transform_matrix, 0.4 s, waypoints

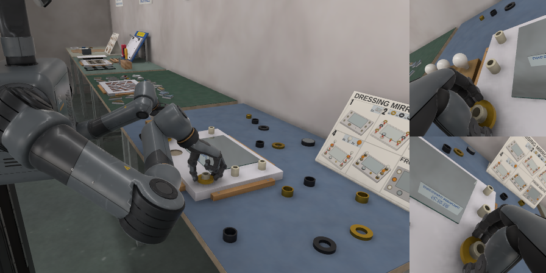R 498 -12 51, 0 0 -100, 100 5 0, 44, tips 17 14 123, 26 74 125, 6 75 125, -13 42 57. L 428 351 51, 1 -1 -100, -62 -78 0, 44, tips 16 -13 123, 26 -73 124, 6 -74 124, -14 -43 57. Base. Camera 267 -827 507, 25 90 -36, 97 -26 1
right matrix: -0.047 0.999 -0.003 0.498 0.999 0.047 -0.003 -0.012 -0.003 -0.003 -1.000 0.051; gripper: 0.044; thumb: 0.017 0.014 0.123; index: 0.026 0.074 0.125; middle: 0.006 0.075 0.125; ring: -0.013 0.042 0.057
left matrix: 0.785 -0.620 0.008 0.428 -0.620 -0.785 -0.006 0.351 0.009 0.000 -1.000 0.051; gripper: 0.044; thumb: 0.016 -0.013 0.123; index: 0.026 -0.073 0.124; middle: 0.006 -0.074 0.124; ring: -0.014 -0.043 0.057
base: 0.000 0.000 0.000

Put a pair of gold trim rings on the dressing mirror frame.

right matrix: -0.048 0.999 0.004 0.497 0.999 0.048 -0.007 -0.012 -0.007 0.004 -1.000 0.045; gripper: 0.029; thumb: 0.018 0.028 0.121; index: 0.025 0.067 0.123; middle: 0.006 0.068 0.122; ring: -0.013 0.041 0.058
left matrix: 0.784 -0.620 0.008 0.428 -0.620 -0.785 -0.006 0.351 0.010 0.000 -1.000 0.045; gripper: 0.029; thumb: 0.018 -0.028 0.122; index: 0.026 -0.067 0.123; middle: 0.006 -0.067 0.123
